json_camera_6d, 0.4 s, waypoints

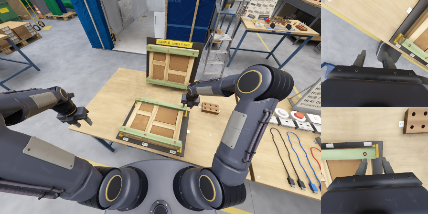R 195 -4 795, 3 43 90, 98 18 -12, 43. L -421 95 609, 0 61 79, 98 -16 12, 51. Base. Head 0 53. Camera 774, 0 -61 -80
{"right": {"position": [0.195, -0.004, 0.795], "rotation": [0.211, -0.887, 0.411, 0.977, 0.178, -0.117], "gripper": 0.043}, "left": {"position": [-0.421, 0.095, 0.609], "rotation": [-0.201, -0.778, 0.595, 0.980, -0.161, 0.121], "gripper": 0.051}, "base": [0.000, 0.000, 0.000], "head": [0.000, 0.918]}

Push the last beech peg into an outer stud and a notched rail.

{"right": {"position": [0.275, 0.041, 0.723], "rotation": [0.096, -0.847, 0.524, 0.995, 0.078, -0.056], "gripper": 0.080}, "left": {"position": [-0.421, 0.094, 0.608], "rotation": [-0.201, -0.778, 0.595, 0.980, -0.161, 0.121], "gripper": 0.051}, "base": [0.000, -0.001, 0.001], "head": [0.000, 0.918]}
